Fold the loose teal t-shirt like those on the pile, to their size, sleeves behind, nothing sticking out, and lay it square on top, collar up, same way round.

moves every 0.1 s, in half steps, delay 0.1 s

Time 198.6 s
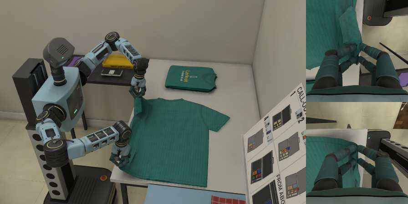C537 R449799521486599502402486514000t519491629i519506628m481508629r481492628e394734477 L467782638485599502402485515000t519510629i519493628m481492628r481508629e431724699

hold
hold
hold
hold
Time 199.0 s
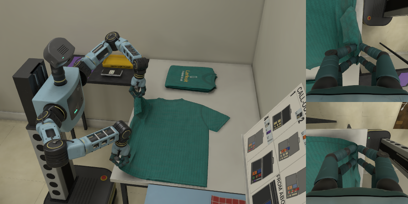C537 R449798521486599502402486514000t519491629i519506628m481508629r481492628e394734476 L466782638486599502402486515000t519510629i519493628m481492628r481508629e431724700

hold
hold
hold
R496500501 L492500503
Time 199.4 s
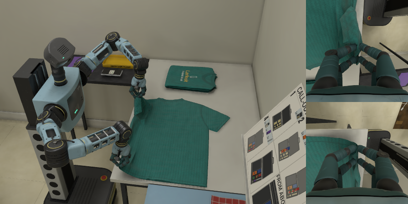C537 R449799521486599502402486514000t519491629i519506628m481508629r481492628e394734476 L467782638486599502402485515000t519510629i519493628m481492628r481508629e431724700

R496502501 L486504504501500502500
R494504502501500502500 L478510507499500503500
R494506502 L469514508501500504500
R492508503499500503500 L462518511500500507500
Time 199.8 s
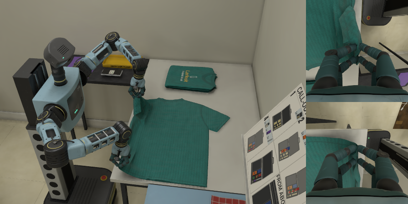C537 R449799521486599502402486514000t519491629i519506628m481508629r481492628e394734476 L465783638485599502402485515000t519510629i519493628m481492628r481508629e430724700

R489512502499500503500 L454522514501500509500
R489514502501500504500 L449526514501500509500
R487514502501500504500 L448528515501500509500
R487514502501500504500 L448530513501500509500
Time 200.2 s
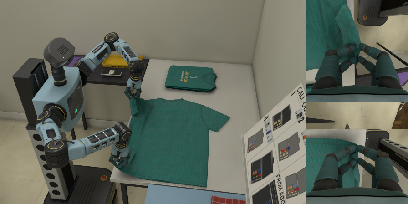C537 R447801521484599503402484514000t519491629i519506628m481508629r481492628e394735476 L458787640481598503403481515000t519510629i519493628m481492628r481508629e428727703

R487514502501500504500 L448530513501500509500
R488514501501500504500 L448532513501500509500
R488514501501500504500 L449532514501500509500t500479488e487512513
R488512501501500504500 L451534513502500511500
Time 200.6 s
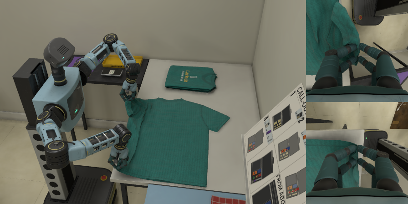C537 R446804521481598503403481514000t519491629i519506628m481508629r481492628e394736476 L450792642476597503404476515000t519510629i519493628m481492628r481509629e426730707

R487514502501500504500 L453534512
R487514502501500504500 L453536512501500509500
R487514502501500504500 L453536512501500509500
R488512501501500504500 L451536513502500511500
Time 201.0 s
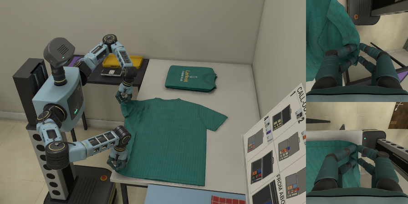C537 R444806522479598503403479514000t519491629i519506628m481508629r481492628e394737476 L443797644473596504405472515000t519510629i519493628m481492628r481509629e424732709

R487512502501500504500 L450536512502498511500
R487510502501500504500 L450534512501500509500e489530512
R487510502501500504500 L452534510501500509500
R487508502 L456530510502500506500
